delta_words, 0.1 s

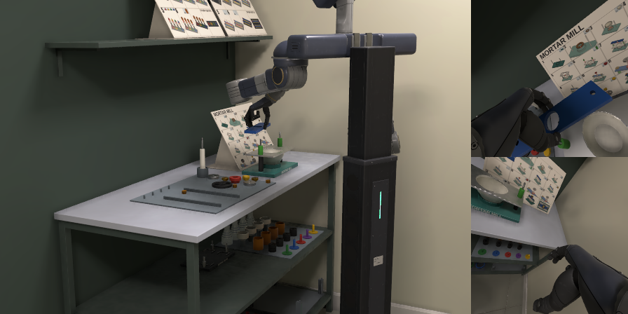R 552 493 2827, 0 100 0, -54 0 84, 84, tips 15 -3 124, 23 96 125, 7 96 125, -10 40 66, -22 39 60. L 94 429 2777, -6 100 2, 95 6 -30, 46, tips 14 -16 124, 23 -77 125, 6 -77 125, -10 -43 56, -22 -41 51. Base. Camera 644, 0 20 98, 100 1 0

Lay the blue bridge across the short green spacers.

R left 1 tipaway 0 open 1t500499500i500501500m500500500r500500500l500500500 L left 1 close 14t502471493i499515497m500514496r500501500l500500500 B490525443
